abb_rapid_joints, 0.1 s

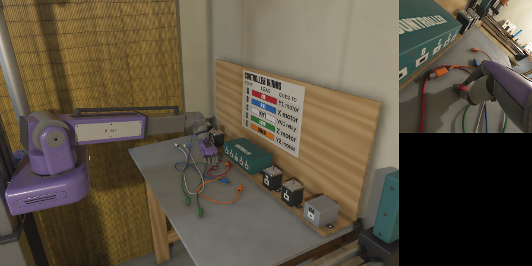R joints -22 78 181 -36 -87 112, 688 140 17, 6 1 -100, 11 -99 0, 0, tips 11 40 122, 16 63 122, 7 33 71, -8 29 64, -17 31 57. Torso joints 709. Base. Camera 253 -1021 716, 28 88 -39, 95 -32 -4
MoveAbsJ [-22.3,77.6,181.1,-36.1,-86.6,112.4], vmax, fine, tool0;
g_MoveTo 0.0;
Set_thumb [11.0,40.0,122.3];
Set_index [16.0,62.6,122.3];
Set_middle [6.8,33.2,70.9];
Set_ring [-7.5,28.8,64.1];
Set_little [-17.0,30.8,56.8];
Set_torso [709.2];
Set_base [0.0,0.0,0.0];

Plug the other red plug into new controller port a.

MoveAbsJ [-22.3,77.6,181.3,-36.1,-86.5,112.4], vmax, fine, tool0;
g_MoveTo 0.2;
Set_thumb [15.7,60.6,113.4];
Set_index [19.0,41.6,116.3];
Set_middle [6.9,32.8,70.1];
Set_ring [-8.1,29.0,63.4];
Set_little [-16.2,30.9,57.5];
